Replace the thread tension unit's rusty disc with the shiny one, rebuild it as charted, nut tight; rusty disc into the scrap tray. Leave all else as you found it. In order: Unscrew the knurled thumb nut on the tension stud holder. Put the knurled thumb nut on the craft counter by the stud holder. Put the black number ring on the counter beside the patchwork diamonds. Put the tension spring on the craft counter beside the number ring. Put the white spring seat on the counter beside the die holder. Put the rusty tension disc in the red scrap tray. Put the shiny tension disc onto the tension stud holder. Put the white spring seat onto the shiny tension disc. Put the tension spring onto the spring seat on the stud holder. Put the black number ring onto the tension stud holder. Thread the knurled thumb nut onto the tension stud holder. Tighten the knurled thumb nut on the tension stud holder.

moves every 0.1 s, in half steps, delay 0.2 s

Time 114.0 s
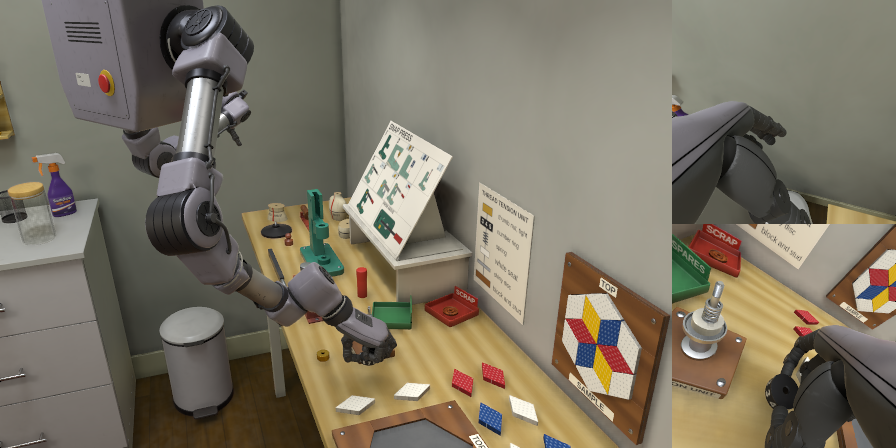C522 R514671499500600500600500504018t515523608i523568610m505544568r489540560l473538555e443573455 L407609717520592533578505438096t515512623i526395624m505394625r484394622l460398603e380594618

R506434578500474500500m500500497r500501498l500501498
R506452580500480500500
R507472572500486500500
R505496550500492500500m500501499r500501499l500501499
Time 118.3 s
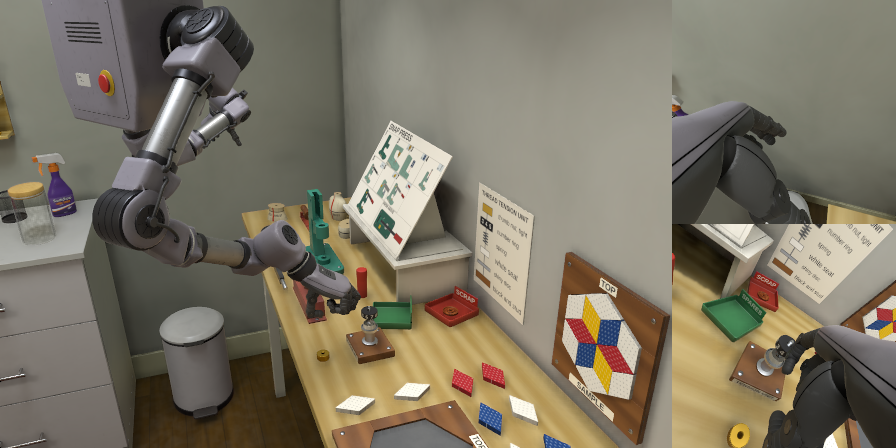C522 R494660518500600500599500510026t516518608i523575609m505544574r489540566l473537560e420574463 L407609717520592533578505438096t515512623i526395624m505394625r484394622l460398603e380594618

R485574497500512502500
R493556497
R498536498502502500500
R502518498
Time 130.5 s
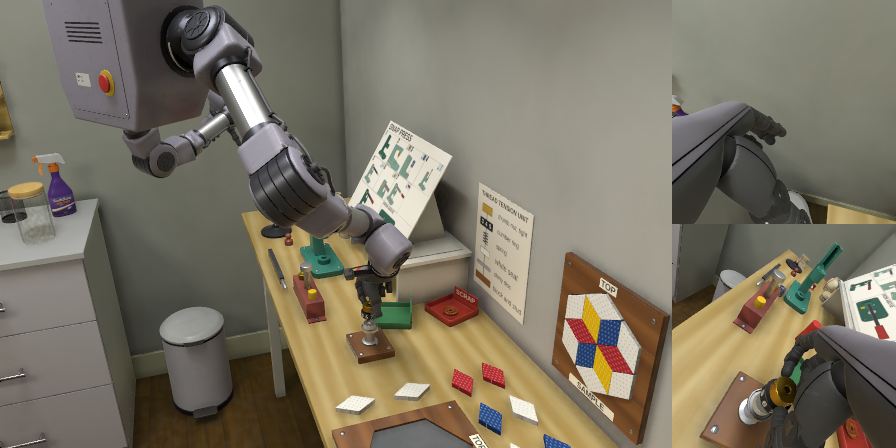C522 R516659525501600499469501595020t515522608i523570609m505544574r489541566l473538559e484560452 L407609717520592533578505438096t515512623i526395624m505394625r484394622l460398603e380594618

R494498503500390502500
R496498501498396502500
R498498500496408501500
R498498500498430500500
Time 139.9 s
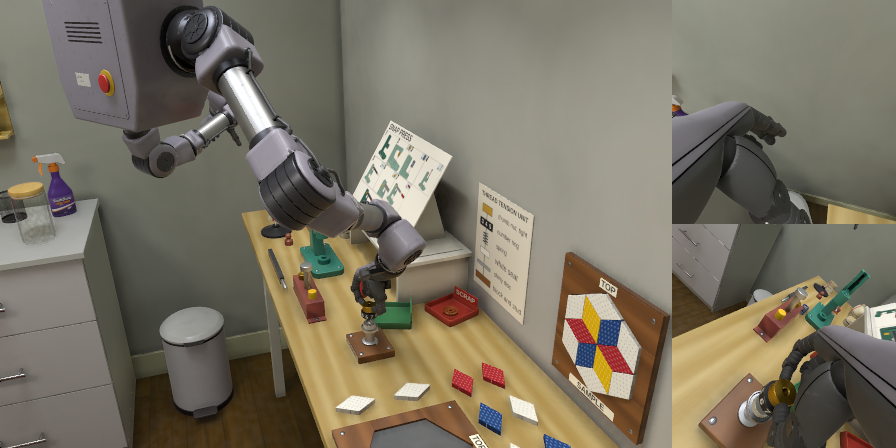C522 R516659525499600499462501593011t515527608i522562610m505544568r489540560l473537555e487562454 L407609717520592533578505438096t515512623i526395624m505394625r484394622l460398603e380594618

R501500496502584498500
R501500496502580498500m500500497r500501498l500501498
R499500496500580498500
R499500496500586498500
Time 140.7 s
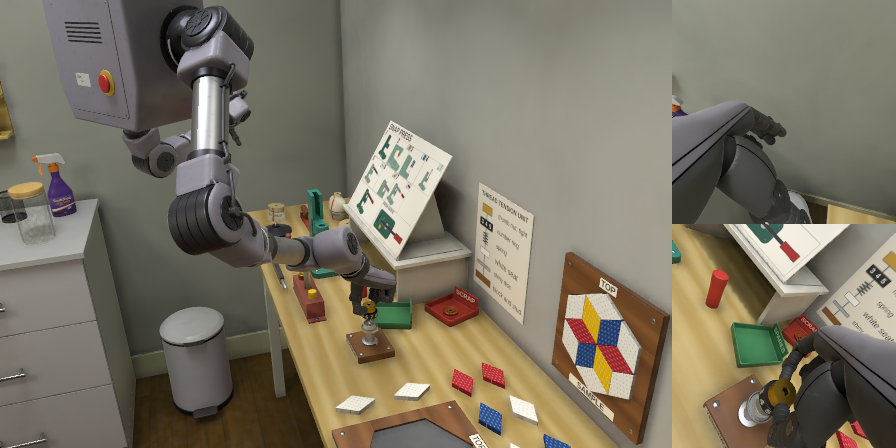C522 R516659524499600501580500561011t515527608i522562610m505544563r488542556l473539551e450573454 L407609717520592533578505438096t515512623i526395624m505394625r484394622l460398603e380594618

R495500497500612500500
R495500497500610498500
R496500499498610500500
R496500499498610502500
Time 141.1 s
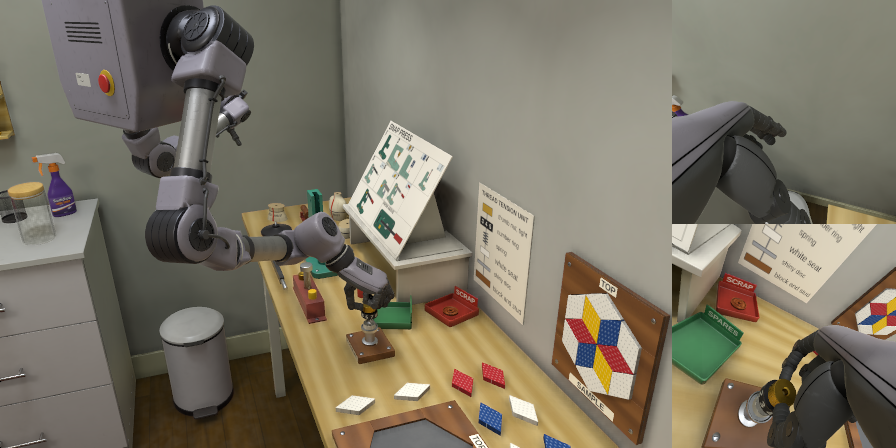C522 R516659524499600501600501495012t515527608i522562610m505545563r488543555l472539551e436586471 L407609717520592533578505438096t515512623i526395624m505394625r484394622l460398603e380594618

R494500501498612502500
R494500501498608500500
R494498503498598502500
R496498503498576502500
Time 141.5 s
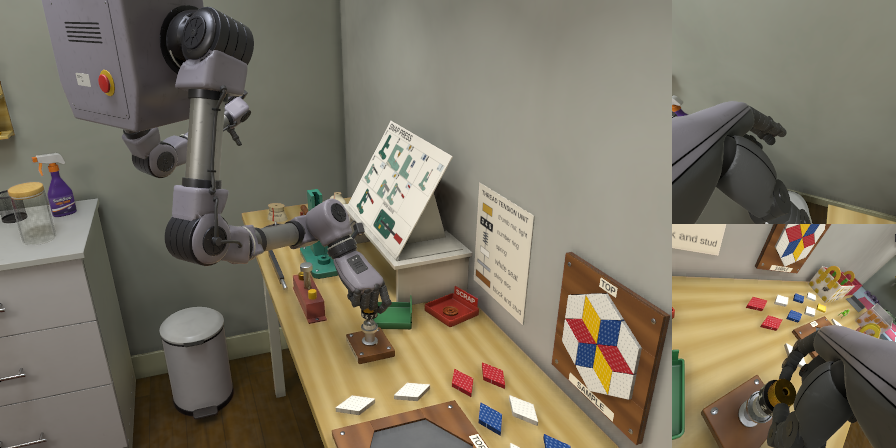C522 R515659523501600501558501418012t515527608i522562610m505545563r488543555l472539551e439596490 L407609717520592533578505438096t515512623i526395624m505394625r484394622l460398603e380594618

R498498500498542502500
R498498500
hold
hold
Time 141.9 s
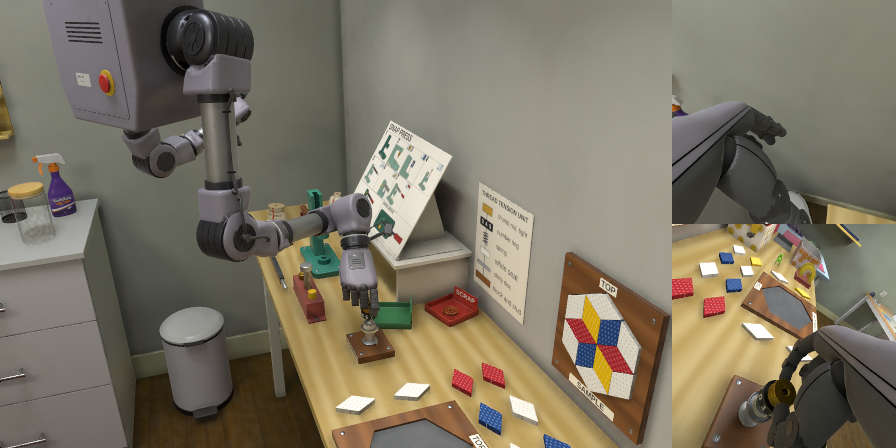C522 R515659524501600500507500400012t515527608i522562610m505545563r488543555l472539551e449599499 L408609717520592533578505438096t515512623i526395624m505394625r484394622l460398603e380594618

R498498500500498500500t501508497i499491495
R498498500500496500500t501502499i500498499
R498498500500492500500t500499500i500501500
R498500498500488500500
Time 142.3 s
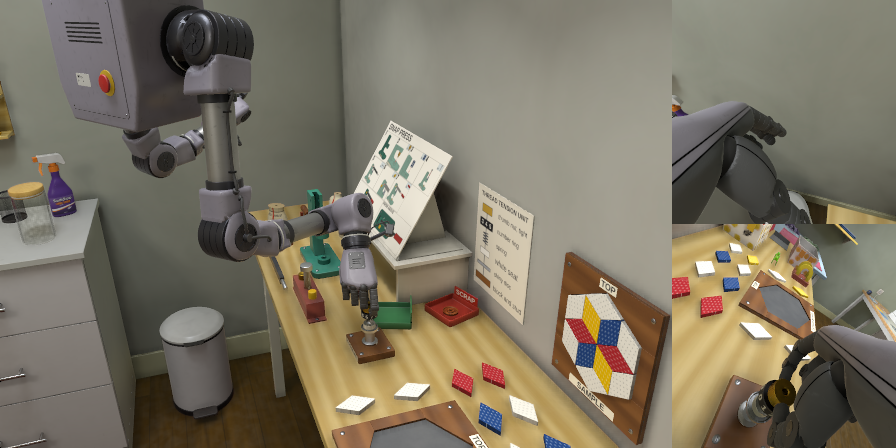C522 R514659524501600500507500400012t515526608i522562610m505545563r488543555l472539551e450599499 L407609717520592533578505438096t515512623i526395624m505394625r484394622l460398603e380594618

R500500498500468500500t500499500
R502500498500442500500t500499500i500500499
R502500498500416500500t499496500i500503500
R504500497500400500500t500493500i501508499m500499504r500498504l500499503
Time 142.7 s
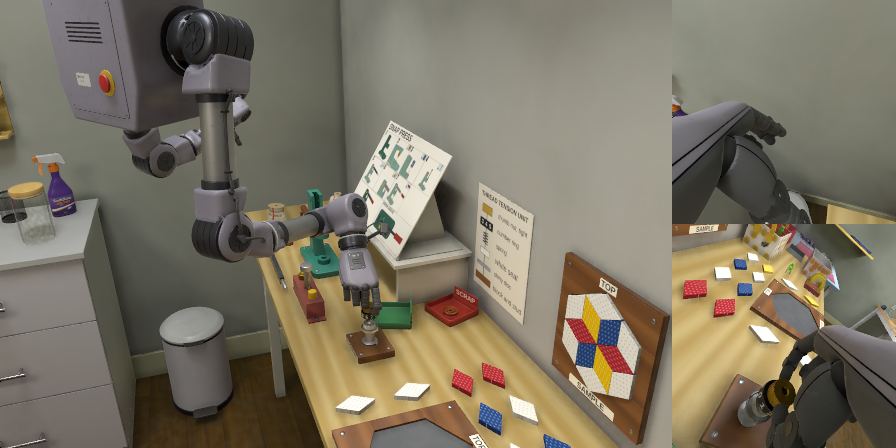C522 R515659524500600500518500402014t515525609i522564611m505545563r488543555l472539551e447598498 L408609717520592533578505438096t515512623i526395624m505394625r484394622l460398603e380594618

R504500497502394500500t500495499m500499506r500497506l501498505
R504500499502390500500t500500499i500504499m500500506r500497507l501498505
R504500499502390500500t500503500i500499500m500500506r500499506l500499505
R504500501502390500500i500499500m500500506r500500504l500500504
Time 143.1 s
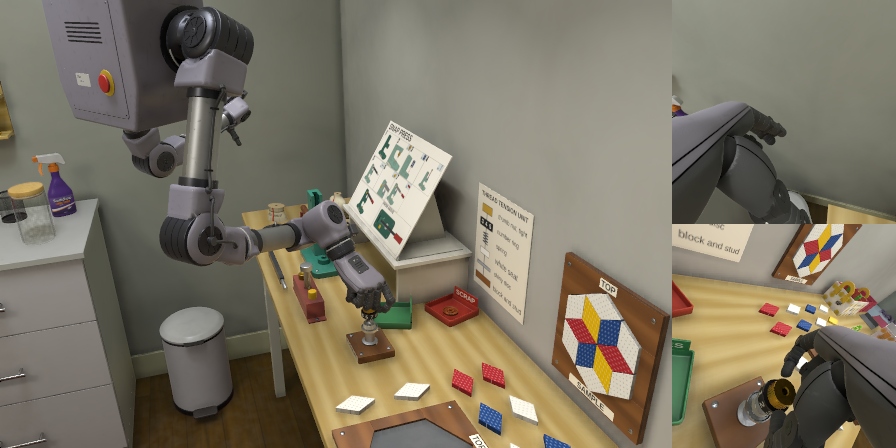C522 R515659523499600500582500443024t515519608i523571610m505544567r489541560l473538554e436593486 L407609717520592533578505438096t515512623i526395624m505394625r484394622l460398603e380594618

R504498501502390500500
R503498504502392500500t500501500r500500501
R503498504502392500500r500500501
R503500504502392500500
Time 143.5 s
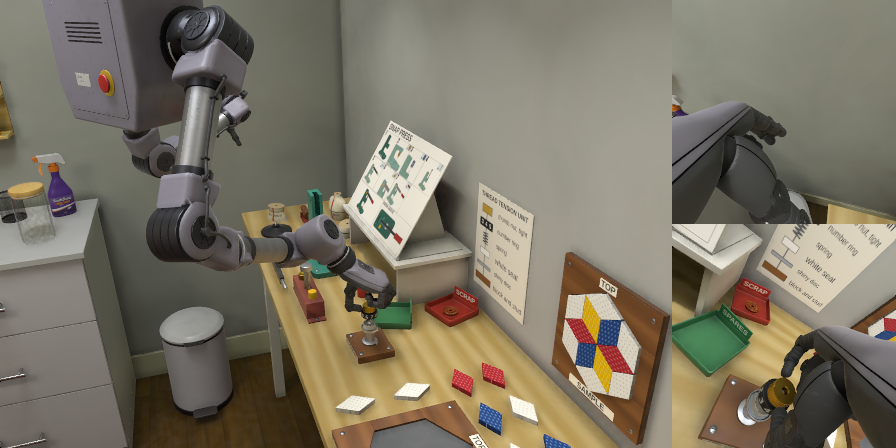C522 R516659523499600499598501519020t515522609i523571610m505544574r489540565l473537559e439582465 L407609717520592533578505438096t515512623i526395624m505394625r484394622l460398603e380594618

R503498504502402500500
R503498506502410500500
R501498504502416502500
R501500504500418502500
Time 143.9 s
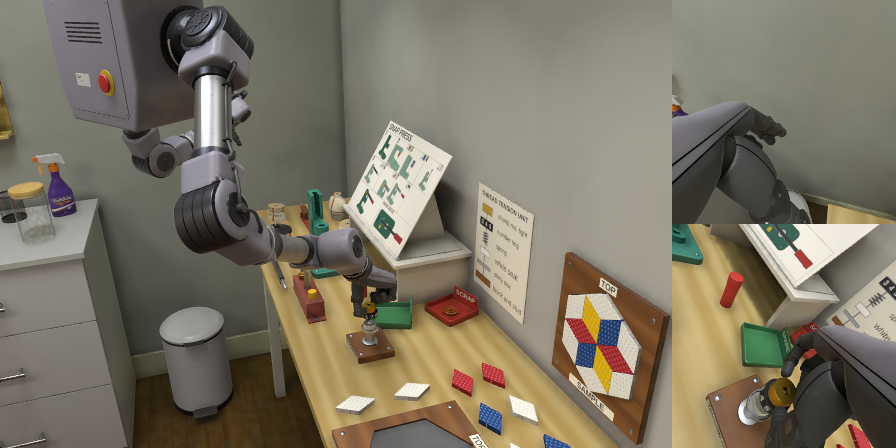C522 R516659524500600499558501581020t515522608i523571610m505544574r489540566l473537559e455571452 L407609717520592533578505438096t515512623i526395624m505394625r484394622l460398603e380594618

R500500502500420502500
R499498504500416502500
R499496504500410502500
R497496507500402502500
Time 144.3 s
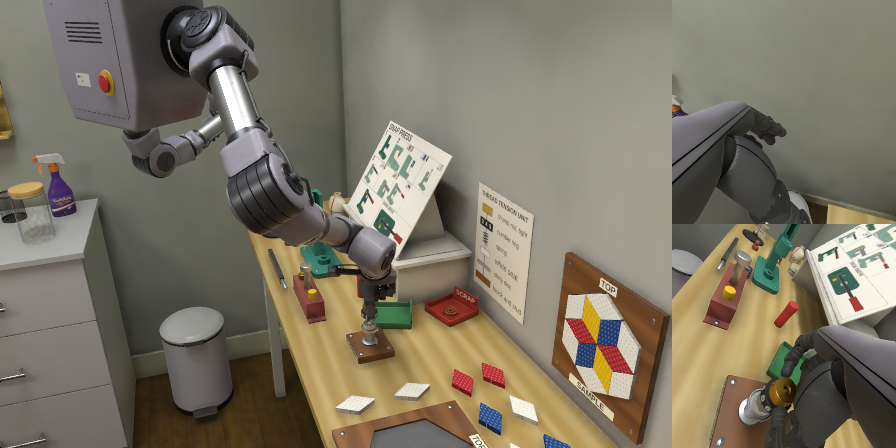C522 R516659525501600499503501600020t515522608i523571610m505544574r489540566l473537559e476562449 L407609717520592533578505438096t515512623i526395624m505394625r484394622l460398603e380594618

R497498505501398504500
R494498503501392504500
R496498503500390502500
R496500501498396502500
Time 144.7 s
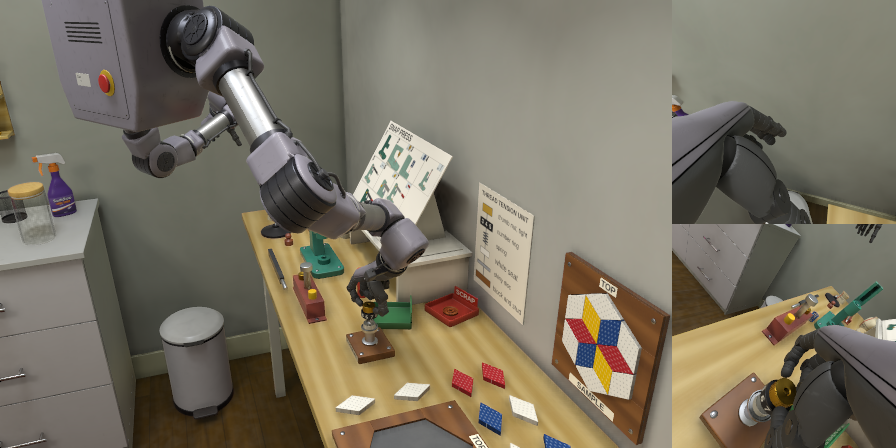C522 R516659525501600500436501576020t515522608i523571610m505544574r489540566l473537559e487565457 L407609717520592533578505438096t515512623i526395624m505394625r484394622l460398603e380594618

R496500501498408502500
R498498500498430500500
R500498500498464500500
hold
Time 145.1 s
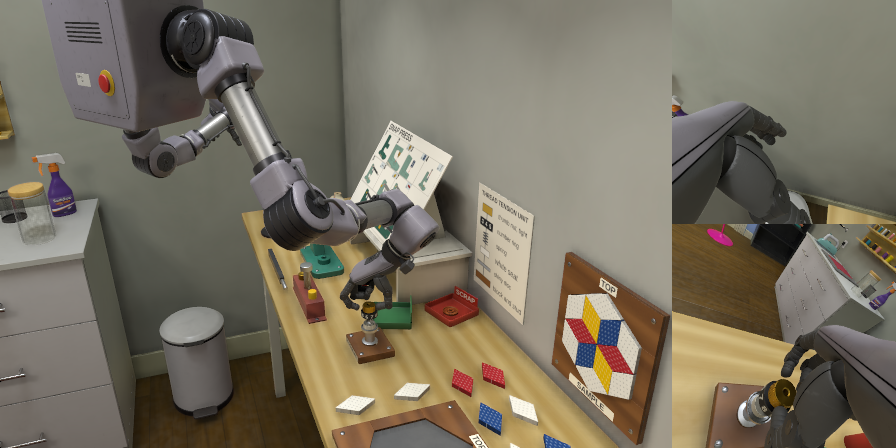C522 R515659525500600501401500516020t515522608i523571610m505544574r489540566l473537559e485580473 L407609717520592533578505438096t515512623i526395624m505394625r484394622l460398603e380594618

R500500500498498500500
hold
hold
R502500500500502500500t501503500i500497500
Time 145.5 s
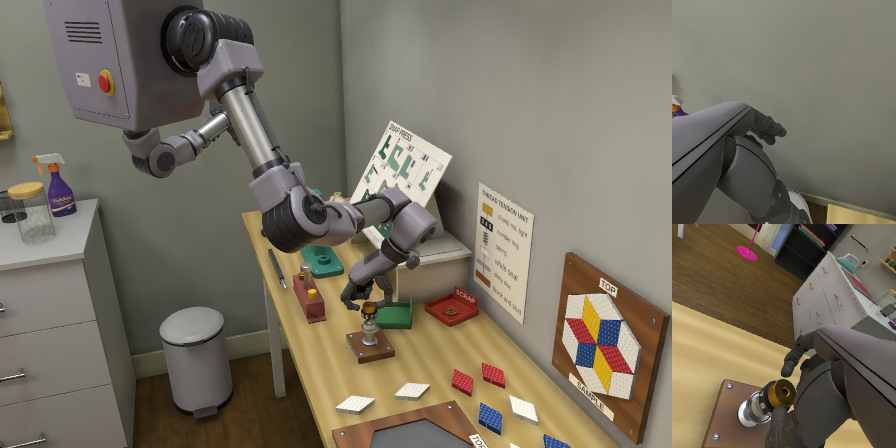C522 R515659525500600500400500506020t515522608i523571610m505544574r489540566l473537559e484584477 L407609717520592533578505438096t515512623i526395624m505394625r484394622l460398603e380594618

Rt500504500i499495500
R500500500500502500500t500504500
R498500500500504500500t500498500i500495500
R498500500500504500500i499495500
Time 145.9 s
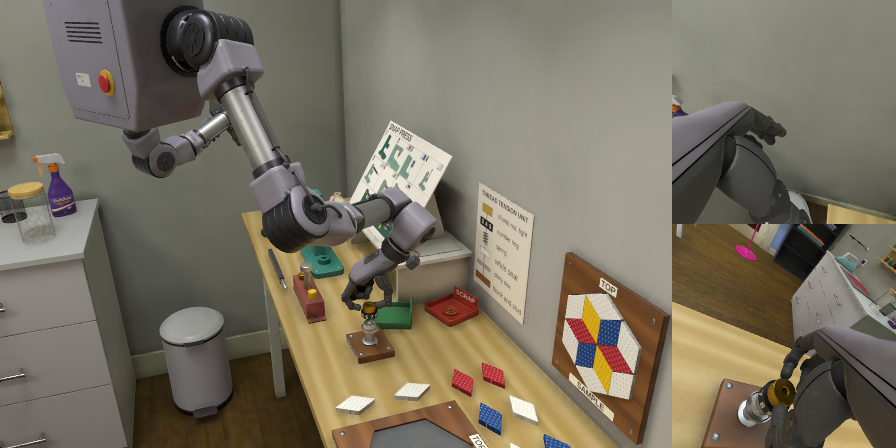C522 R515659525500600500400500507017t515524609i523568610m505544574r489540566l473537559e484584478 L407609717520592533578505438096t515512623i526395624m505394625r484394622l460398603e380594618

R500500500500508500500i499495500
R502500500500522500500t500500499i500499500
R504500499500540500500t501506498i500496497m500500499r500500499l500500499
R504500499500570500500t501511497i499492495m500500497r500500497l500500498
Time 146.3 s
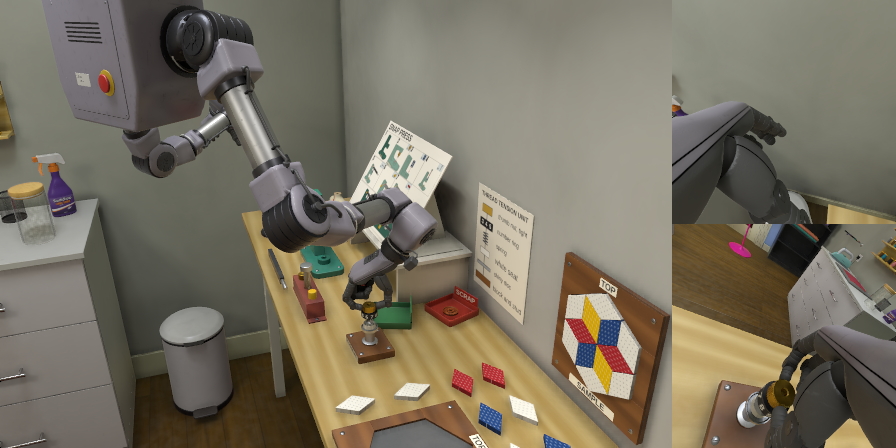C522 R514659526500600500401500513016t515522609i522562610m505544574r489540566l473537559e484583477 L407609717520592533578505438096t515512623i526395624m505394625r484394622l460398603e380594618

R504500501502596500500t501513496i499488493l500500497
R506498499502610500500i499489494m500500497r500500497
R506498499502610500500t502513496i499487494m500500497r500500497l500500498
R504498497500606500500m500500497l500500498
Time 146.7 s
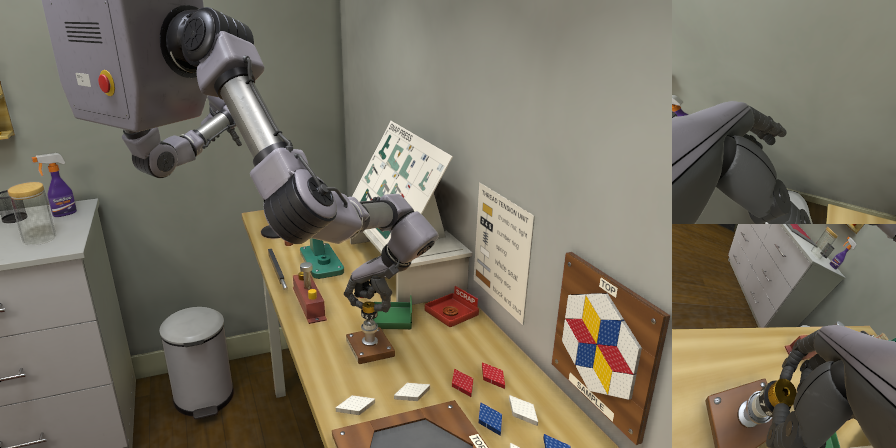C522 R515659525500600499423500564012t515526608i522562609m505544571r489540563l473537557e487573465 L407609717520592533578505438096t515512623i526395624m505394625r484394622l460398603e380594618

R504500497500602498500m500500497r500500497l500500498
R503500495500594498500m500500497l500501498
R501500496502586498500m500500497r500501497l500501498
R501500496502582498500
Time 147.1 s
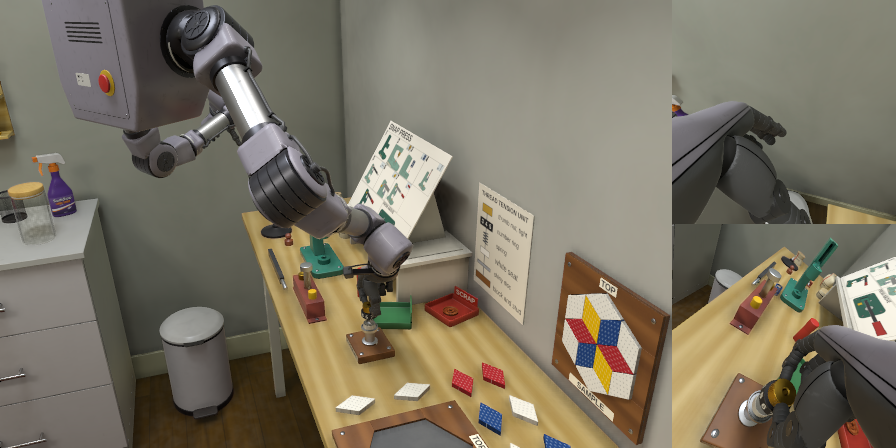C522 R516659525499600499490501599012t515527608i522562610m505544567r489540560l473538554e484560452 L407609717520592533578505438096t515512623i526395624m505394625r484394622l460398603e380594618

R501500496502580498500m500500497r500501498l500501498
R499500496500580498500
R499500496500586498500
R499500496500592498500m500501499r500501499l500501499
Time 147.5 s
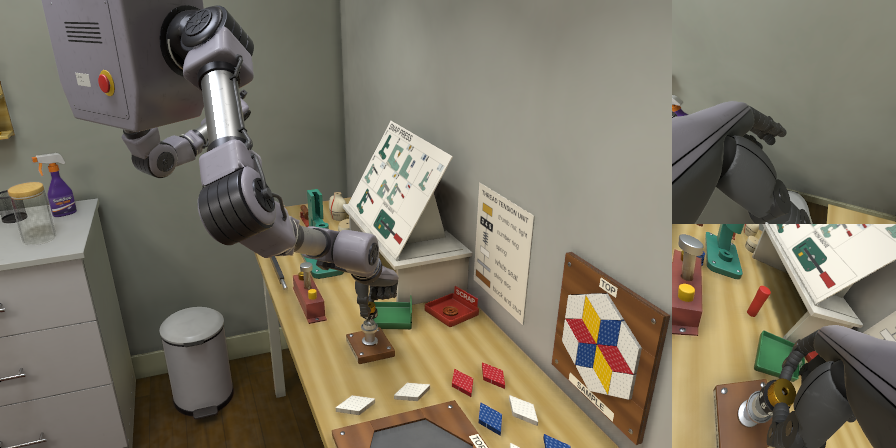C522 R516659525499600500542500591011t515527608i522562610m505544564r488541557l473539552e465566449 L407609717520592533578505438096t515512623i526395624m505394625r484394622l460398603e380594618

R497500496500600498500
R497500496498608500500
R497500496498610500500
R495500497498608498500
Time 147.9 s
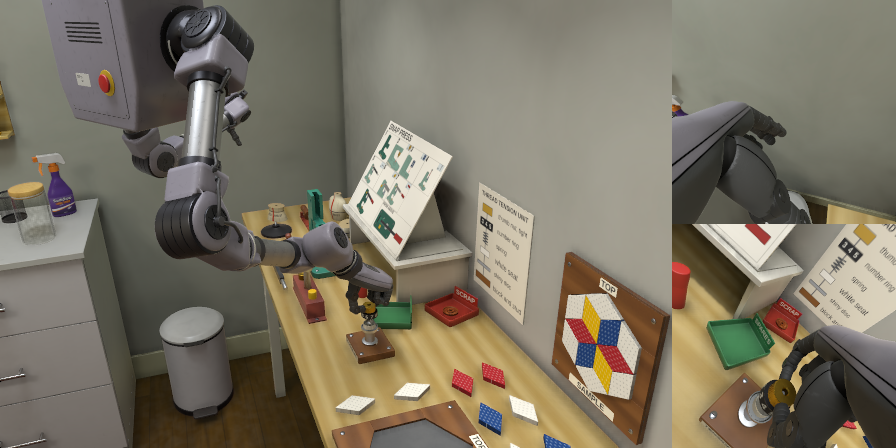C522 R516659524500600501594500535012t515527608i522562610m505545562r488542556l472540551e446576457 L407609717520592533578505438096t515512623i526395624m505394625r484394622l460398603e380594618

R495500497498610498500
R496500499498614500500
R496500499498610502500
R494500501498612502500
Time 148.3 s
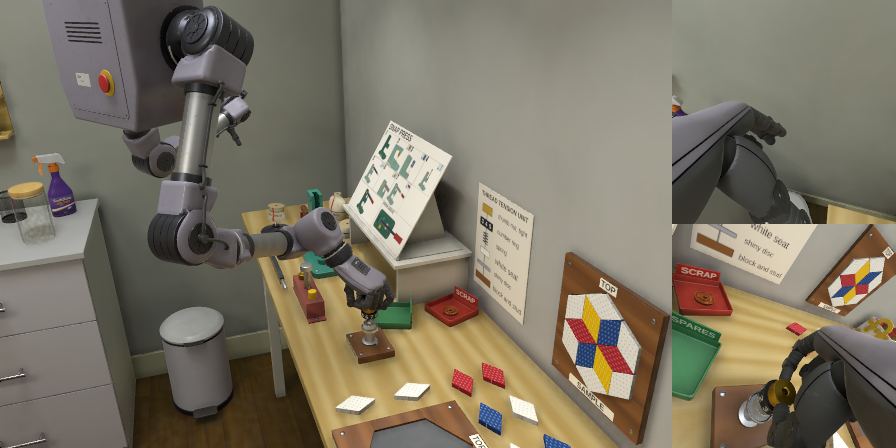C522 R516659523501600501590500457012t515527608i522562610m505545562r488542556l472540551e435589476 L407609717520592533578505438096t515512623i526395624m505394625r484394622l460398603e380594618

R494500501498608502500
R494500503498598502500
R496498503498576502500
R498498500498542502500
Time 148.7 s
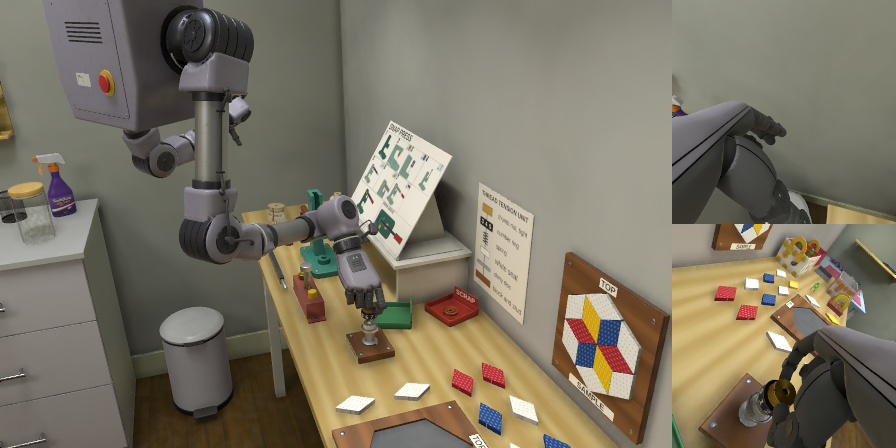C522 R515659524501600501532500405012t515527608i522562610m505545562r488542556l472540551e442597494 L407609717520592533578505438096t515512623i526395624m505394625r484394622l460398603e380594618

hold
hold
Rt502511496i499488493
R498500500500496500500t501505498i500494497
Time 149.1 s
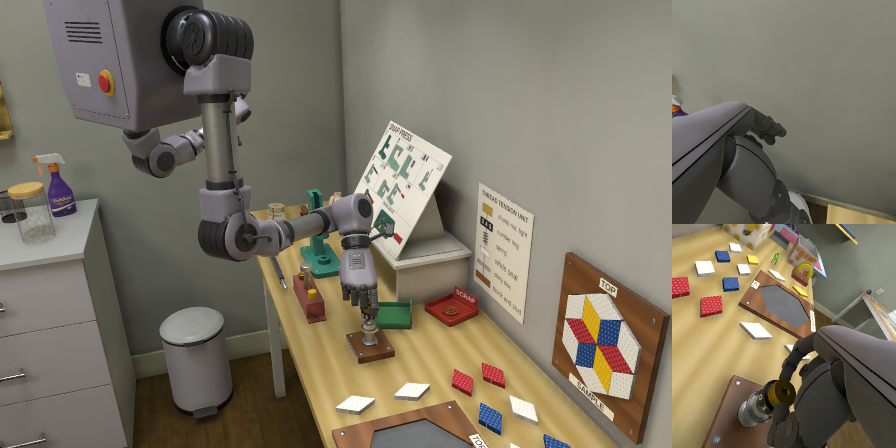C522 R515659524501600500506500400012t515527608i522562610m505545562r488542556l472540551e450599499 L407609717520592533578505438096t515512623i526395624m505394625r484394622l460398603e380594618

R498500500500492500500t500499500i500500501
R498500500500488500500i500501500
R500500498502468500500t500499500
R500500498502444500500t500499499i500501499
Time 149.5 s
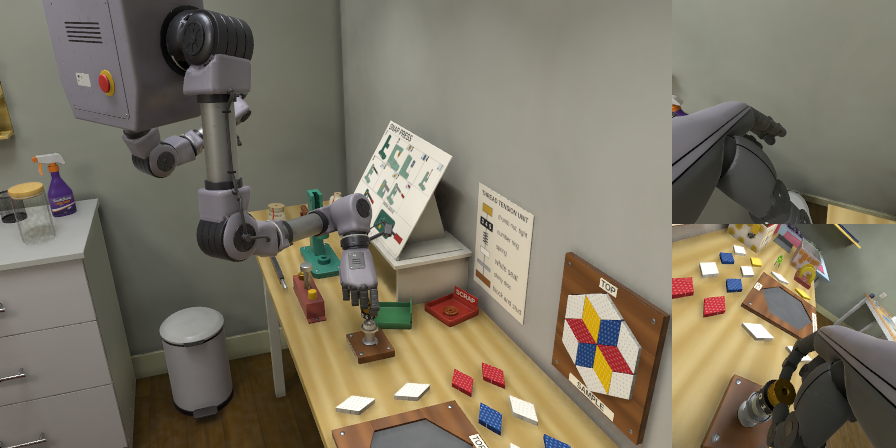C522 R514659524500600500510499401013t515526609i522563611m505545562r488542556l472540551e449599499 L407609717520592533578505438096t515512623i526395624m505394625r484394622l460398603e380594618

R501500496500418500500t500498500i500501500
R504500497500400500500t500494500i501506500m500499502r500499502l500499501
R504500499500392500500i501508499m500499506r500499505l500499504
R504500499500392500500t500498500i500505499m500498507r500498506l500499505
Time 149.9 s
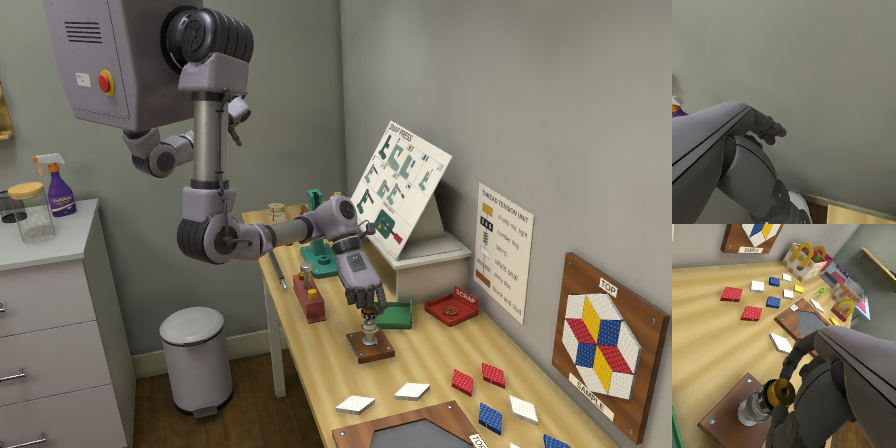C522 R515659523500600500554500416016t515524608i523565610m505545562r488542556l472540551e441597494 L407609717520592533578505438096t515512623i526395624m505394625r484394622l460398603e380594618

R504500501502392498500t500502500i500501500m500499507r500498506l500499505
R504500501502392500500i500499500m500500506r500499505l500499504
R504498501502392500500t500502500l500499503
R505498503502390500500l500499502
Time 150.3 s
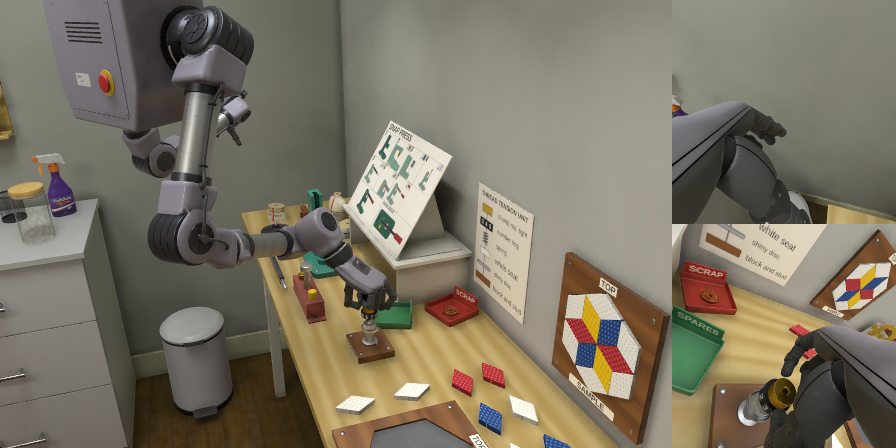C522 R516659523500600499596500470022t515520609i523571610m505543570r489540562l473539556e435589476 L407609717520592533578505438096t515512623i526395624m505394625r484394622l460398603e380594618

R503500504502390500500r500500501
R503500504502392502500m500500501l500500501
R503498504502402502500
R503498504502410502500
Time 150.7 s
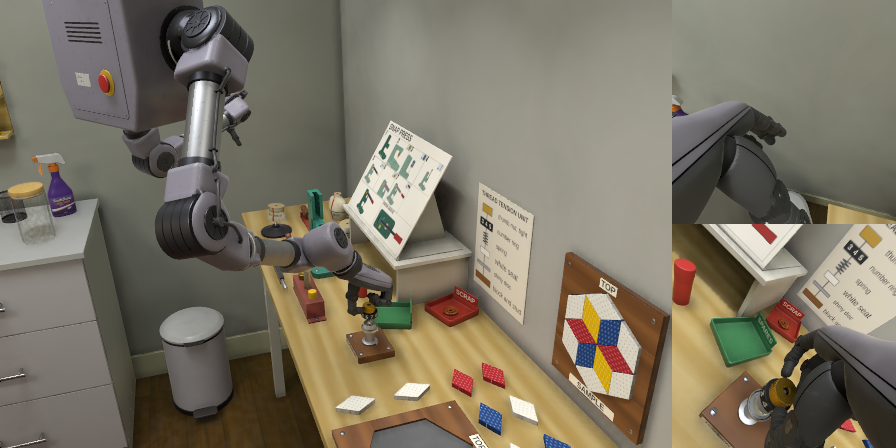C522 R516659524500600499588501548020t515522609i523571610m505543574r489540565l473537559e446577458 L407609717520592533578505438096t515512623i526395624m505394625r484394622l460398603e380594618

R501498504502416502500
R501498504502420502500
R500500502500420502500
R500500502500416502500
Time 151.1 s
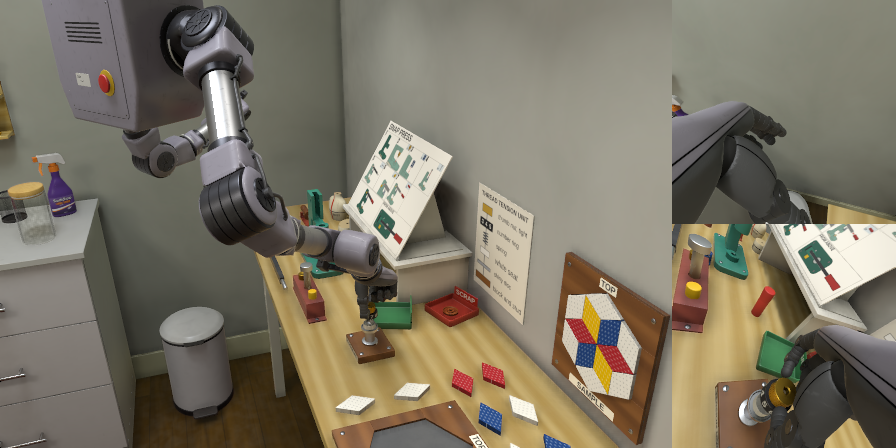C522 R516659524500600499538501593020t515522609i523571610m505543574r489540566l473538559e466566449 L407609717520592533578505438096t515512623i526395624m505394625r484394622l460398603e380594618

R499498506500410502500
R497496507500402502500
R497496505501398504500
R496498503501392504500
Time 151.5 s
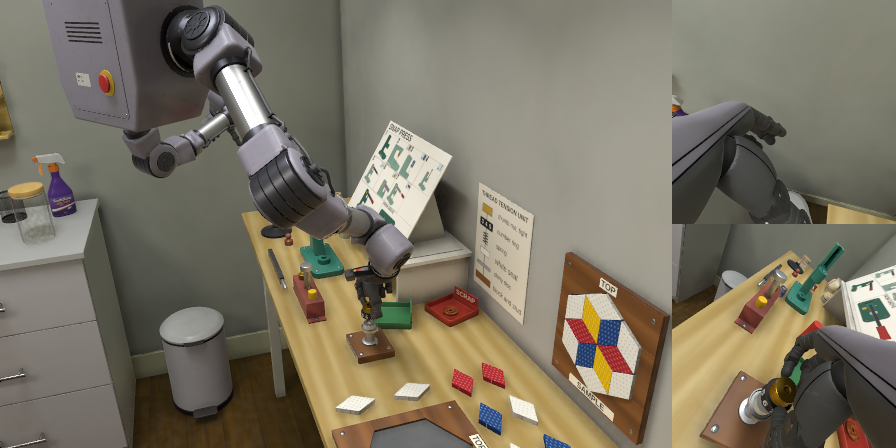C522 R516659525501600499477501597020t515522609i523571610m505543574r489540566l473538559e484561452 L408609717520592533578505438096t515512623i526395624m505394625r484394622l460398603e380594618

R496498503498394502500
R494498503498396502500
R496498501498408502500
R498500500498430500500
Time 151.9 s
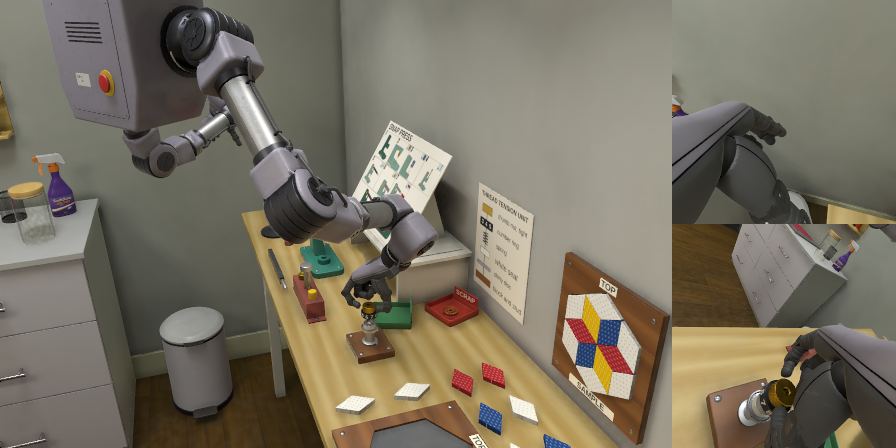C522 R515659525501600500411501546020t515522609i523571610m505543574r489540566l473538559e487573465 L407609717520592533578505438096t515512623i526395624m505394625r484394622l460398603e380594618

R500500500498464500500
hold
hold
R500500500498500500500
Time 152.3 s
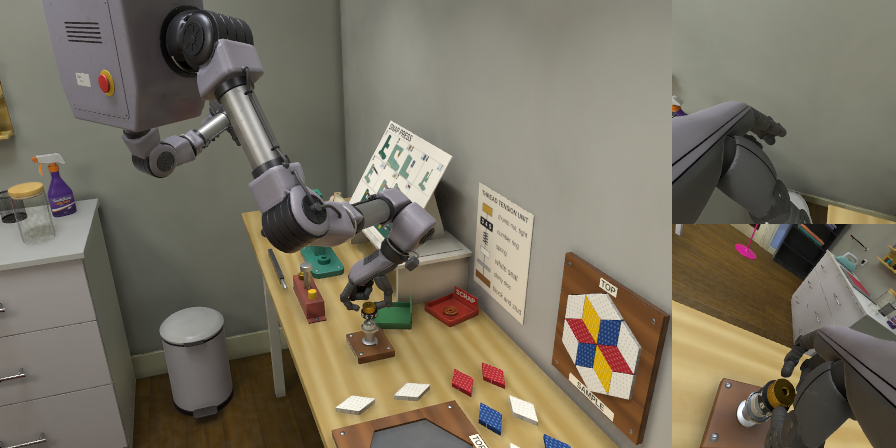C522 R515659526500600501400500506020t515522609i523571610m505543574r489540566l473538560e484584477 L407609717520592533578505438096t515512623i526395624m505394625r484394622l460398603e380594618

hold
hold
Rt500503500i500497500
R500500500500502500500t500505500i499495500
R500500500500504500500
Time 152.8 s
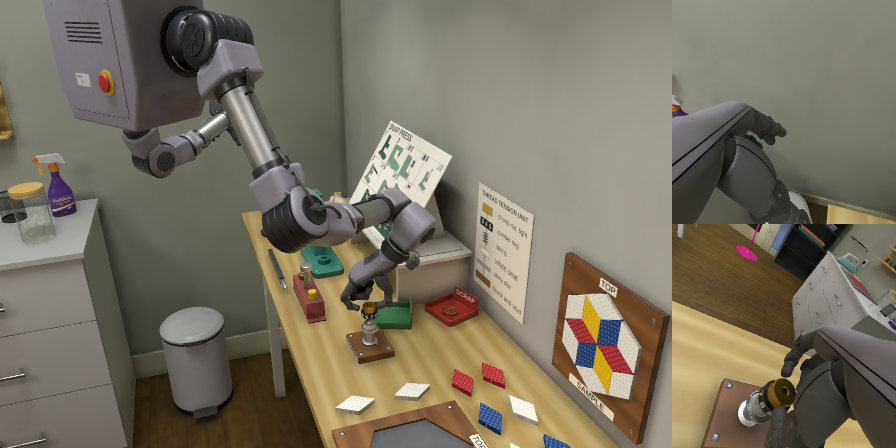C522 R515659525500600500400500506020t515522609i523571610m505543574r489540566l473538559e484584478 L407609717520592533578505438096t515512623i526395624m505394625r484394622l460398603e380594618

Rt500498500i499495500
R498500500500504500500i499495500
R498500500500508500500i500498500
R502500500500522500500t501508498i500494497m500500498r500500499l500500499
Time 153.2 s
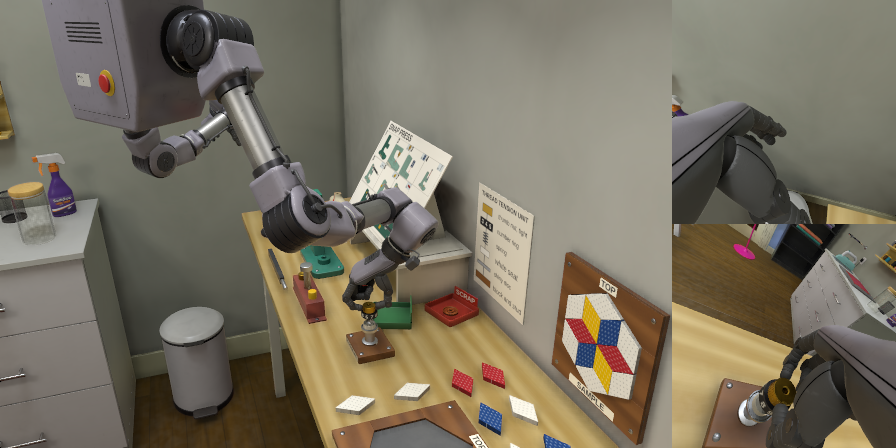C522 R515659525500600500400500508014t515525609i523566610m505543574r489540566l473538559e484584477 L407609717520592533578505438096t515512623i526395624m505394625r484394622l460398603e380594618

R504500499500542500500t502517494i499488492m500500497r500500497l500500497
R504500499500570500500t503522491i499482489m500500497
R504498499502596500500t503519492m500500497r500500497l500500497
R504498499502608500500t504521491i499481489m500500497r500500497l500500498
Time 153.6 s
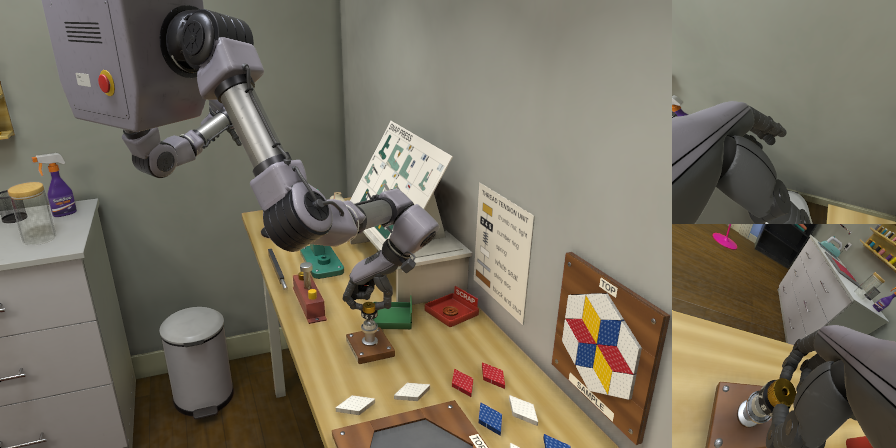C522 R515659526500600499403500525012t515526608i522562609m505543573r489540565l473538558e485581473 L407609717520592533578505438096t515512623i526395624m505394625r484394622l460398603e380594618

R504498499500612500500m500500497l500500498
R504500497500610500500m500500497r500500497l500500498
R504500497500606498500i498480488m500500497l500501498
R503500495500598498500m500500497r500501497l500501498
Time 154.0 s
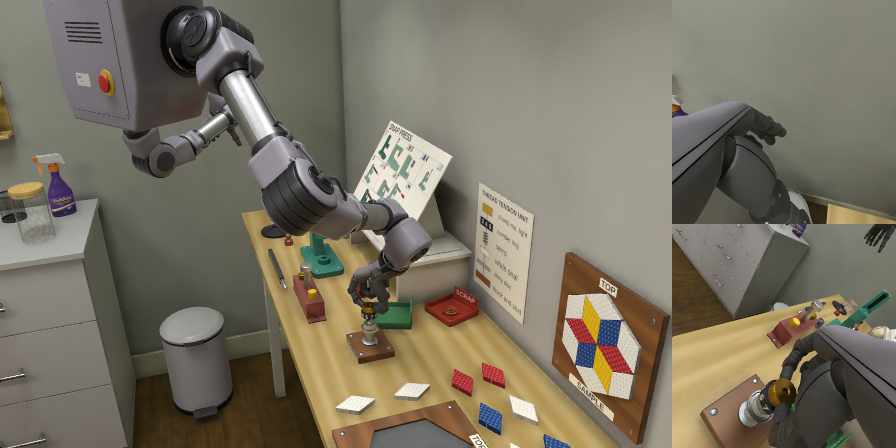C522 R516659525500600499437500578011t514527608i522563609m505543569r489540561l473538555e487565458 L407609717520592533578505438096t515512623i526395624m505394625r484394622l460398603e380594618

R501500496502588498500
R502500498502580498500m500500497r500501498l500501498
R500500498500580498500
R500500498500582498500
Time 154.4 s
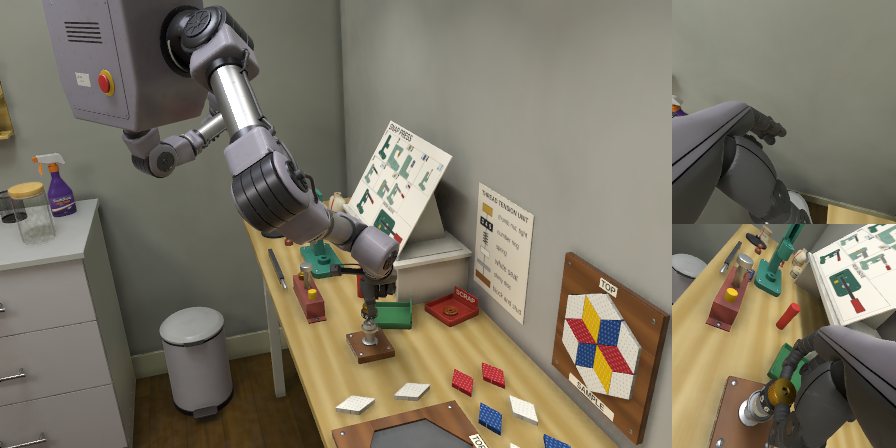C522 R516659525499600500515501599011t514527609i522563609m505543565r488541557l473539553e476562449 L407609717520592533578505438096t515512623i526395624m505394625r484394622l460398603e380594618

R499500496500588498500m500502499r500502499l500501499
R499500496500594498500
R497500496498602498500
R497500496498608498500
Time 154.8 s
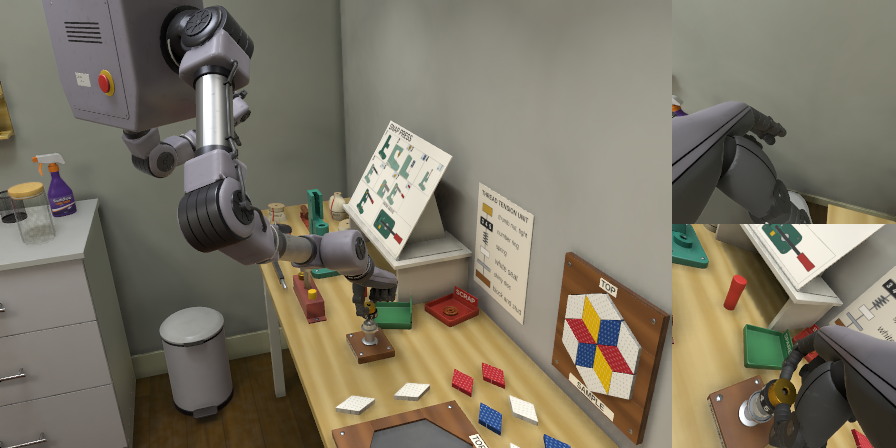C522 R516659524499600500569500573011t514527609i522563610m505544563r488542556l472540551e454571452 L407609717520592533578505438096t515512623i526395624m505394625r484394622l460398603e380594618

R497500496498610498500
R497500496498610500500
R495500497498612500500
R495500495498610500500
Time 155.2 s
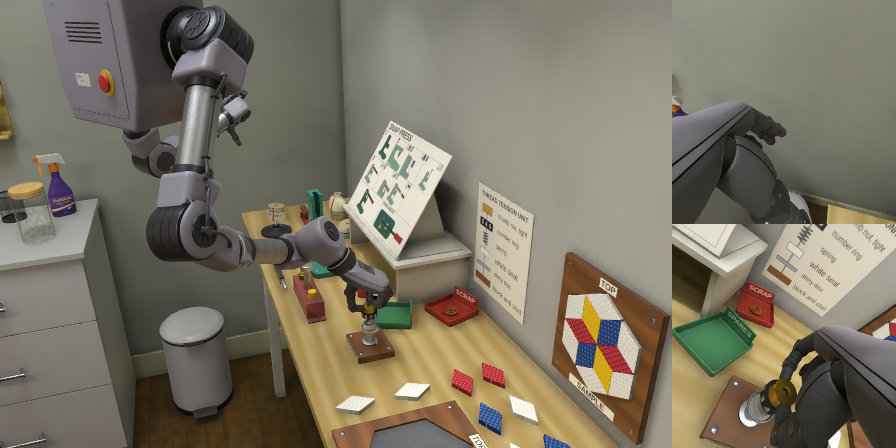C522 R516659524500600501600500504011t512528609i522563610m505545562r488543556l472540551e438583467 L407609717520592533578505438096t515512623i526395624m505394625r484394622l460398603e380594618

R493500497498602500500
R493500497498572500500t511520490
R499500496500474500500
hold
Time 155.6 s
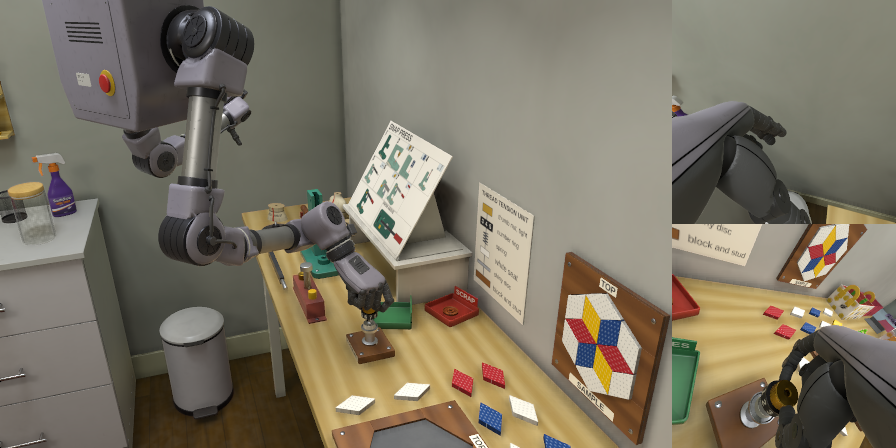C522 R516659524500600501579500438011t508528608i522563610m505545562r488543556l472540551e437594487 L407609717520592533578505438096t515512623i526395624m505394625r484394622l460398603e380594618

hold
hold
hold
R500500500500514502500
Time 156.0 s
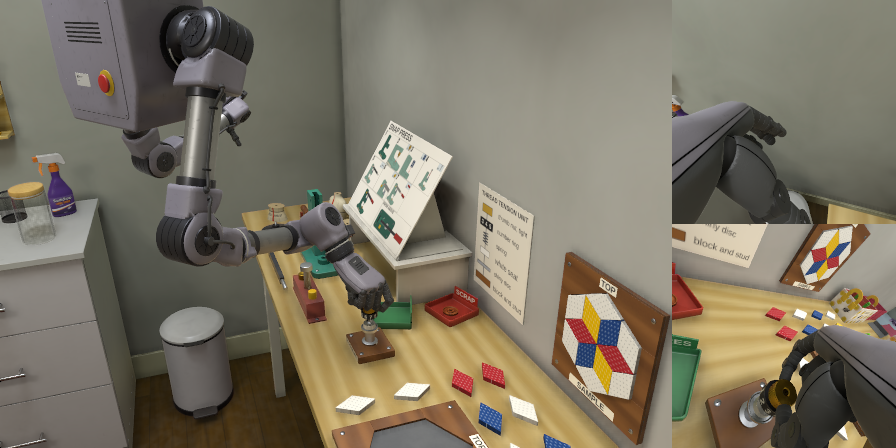C522 R515659523501600501581500441012t512527609i522562610m505545562r488543556l472540551e435593484 L407609717520592533578505438096t515512623i526395624m505394625r484394622l460398603e380594618

R500500500498528502500
R498500500498534502500
R498500498500532502500t511521489
R498500498500520500500
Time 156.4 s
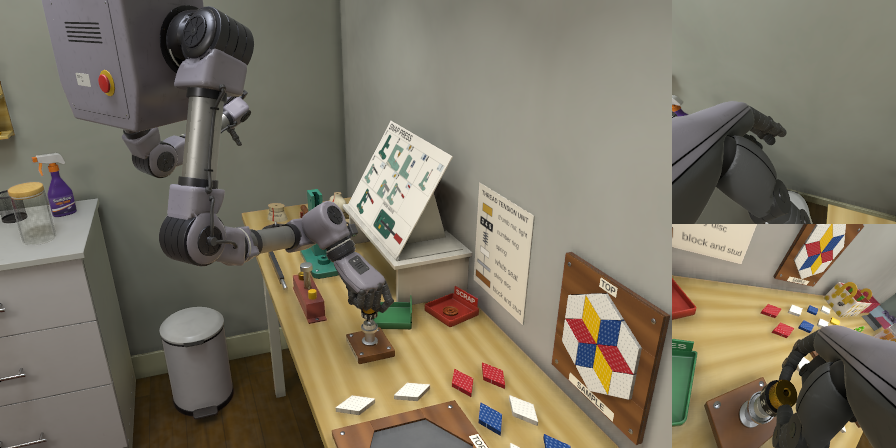C522 R516659524500600501575500434011t510527609i522562610m505545562r488543556l472540551e437594486 L407609717520592533578505438096t515512623i526395624m505394625r484394622l460398603e380594618

R498500498500508500500
hold
R500500500t513520489i499480486
Rt509516493i499484490
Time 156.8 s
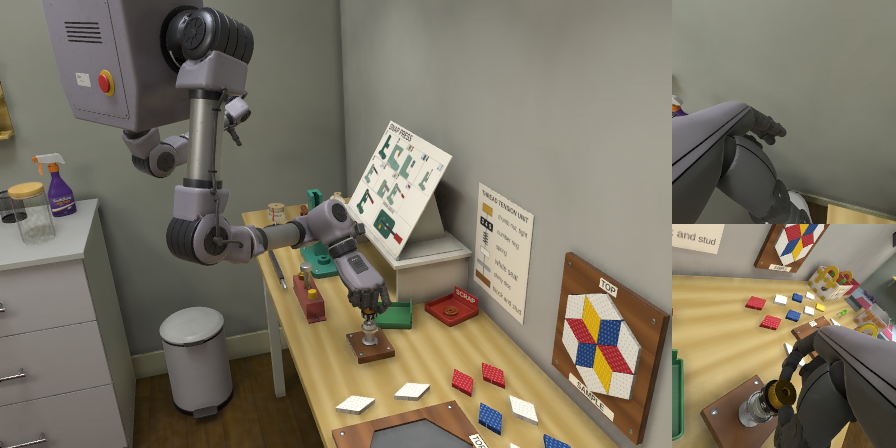C522 R515659523500600500565500424011t510528609i522562610m505545562r488543556l472540551e438595489 L407609717520592533578505438096t515512623i526395624m505394625r484394622l460398603e380594618

Rt503506498i499494497
R500498502t499500500i500500501
R500496502t499499500i500501500
R500494502t500499500i500501500
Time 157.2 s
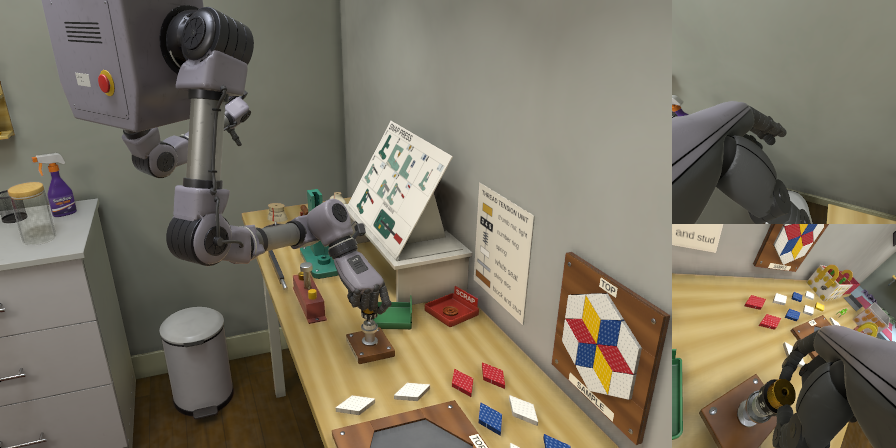C522 R515659523500600500565501424011t510527609i522562610m505545562r488543556l472540551e438595489 L407609717520592533578505438096t515512623i526395624m505394625r484394622l460398603e380594618

R500486502t501499499i500501499
R500474500t500497499i500503499
R496460499499496496500t502493500i501507499m500499503r500499503l500499502
R489452498498488490500t504492500i501510500m500498507r500498506l500499504
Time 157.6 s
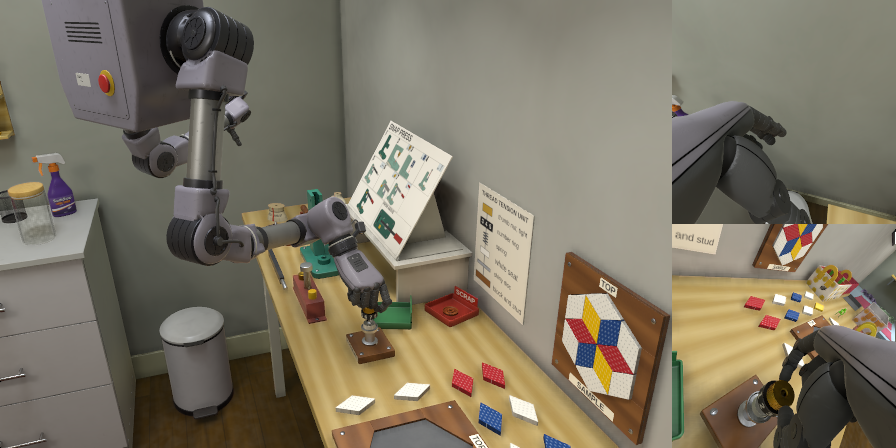C522 R515658523500600501564501424014t509526609i522564610m505545562r488543556l472540551e438595489 L407609717520592533578505438096t515512623i526395624m505394625r484394622l460398603e380594618

R477446498496476476500t504491502i501510500m500498507r500497507l500499505
R469446497494464465500t503491506i501510505m500499507r500498506l500499505
R460448495493456459500t502490510i501510509m500500505r500499504l500499504
R460448495492454457500t501490513i501510513r500500503l500499503
